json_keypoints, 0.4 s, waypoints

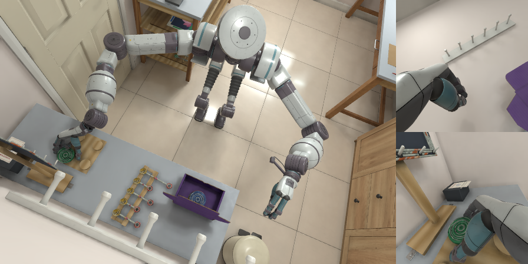R 949 -657 20, 73 4 -69, 5 -100 0, 69, tips 22 -3 153, 21 119 155, 9 55 93. L 962 319 292, 84 -22 -49, -47 13 -87, 0, tips 20 -50 153, 30 -65 155, 6 -64 154. Base. Camera 1173 -42 1285, -41 -1 -91, -29 95 12
{"right": {"points": [861.9, -661.1, 102.4, 947.0, -612.4, 20.2, 951.0, -701.2, 19.8], "thumb": [22.1, -2.7, 153.4], "index": [21.0, 118.5, 154.9], "middle": [8.8, 54.7, 92.8]}, "left": {"points": [860.8, 344.8, 350.4, 957.3, 320.1, 282.8, 966.8, 317.5, 300.2], "thumb": [20.3, -50.4, 152.6], "index": [30.2, -64.7, 154.8], "middle": [5.5, -63.9, 153.6]}, "base": [0.0, 0.0, 0.000]}

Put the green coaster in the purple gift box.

{"right": {"points": [862.0, -661.0, 101.1, 947.4, -616.2, 18.8, 951.1, -698.0, 18.8], "thumb": [21.1, 1.6, 153.1], "index": [21.1, 114.2, 154.9], "middle": [8.8, 54.7, 93.2]}, "left": {"points": [861.2, 344.6, 350.1, 957.7, 319.9, 282.5, 967.2, 317.3, 299.9], "thumb": [21.2, -51.5, 151.7], "index": [29.9, -62.4, 153.7], "middle": [5.6, -63.2, 153.7]}, "base": [0.2, 0.0, 0.000]}
